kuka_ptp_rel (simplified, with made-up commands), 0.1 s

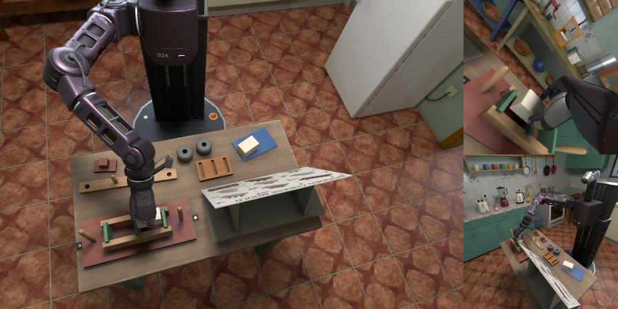R joints 109 18 -123 75 -104 48 -126, 655 -70 131, 6 -16 -99, 98 19 3, 20, tips 13 16 104, 13 61 105, 5 38 54, -8 35 47, -18 35 43. Torso joints 507. Base. Camera 904 51 986, -45 13 -88, 9 99 11

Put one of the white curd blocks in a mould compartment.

PTP_REL {A1 -0.23, A2 0.05, A3 -0.12, A4 0.29, A5 -0.96, A6 -0.31, A7 1.16}
GRIP(5.7)
